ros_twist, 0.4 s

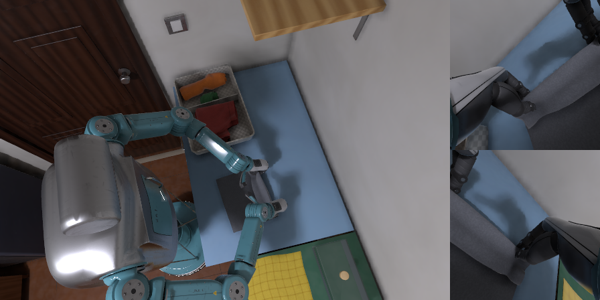R 551 -108 834, -3 0 -100, 100 0 -3, 0, tips 16 34 125, 23 50 126, 3 48 125. L 543 72 832, -4 0 -100, -100 0 4, 5, tips 16 -30 125, 22 -51 126, 7 -49 127. Base. Camera 363 -256 2044, 5 37 -93, 95 -32 -7

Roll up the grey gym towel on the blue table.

right_twist: {linear: {x: 0.014, y: -0.001, z: 0.018}, angular: {x: 0.00, y: -0.61, z: 0.00}}
right_gripper: {position: 0.000}
right_thumb: {thumb_x: 0.000, thumb_y: 0.000, thumb_z: 0.000}
right_index: {index_x: 0.000, index_y: 0.000, index_z: 0.000}
right_middle: {middle_x: 0.000, middle_y: 0.000, middle_z: 0.000}
left_twist: {linear: {x: 0.021, y: 0.001, z: 0.019}, angular: {x: 0.00, y: -0.63, z: 0.00}}
left_gripper: {position: 0.000}
left_thumb: {thumb_x: 0.000, thumb_y: 0.000, thumb_z: 0.000}
left_index: {index_x: 0.000, index_y: 0.000, index_z: 0.000}
left_middle: {middle_x: 0.000, middle_y: 0.000, middle_z: 0.000}
cmd_vel: {linear: {x: 0.000, y: 0.000}, angular: {z: 0.000}}
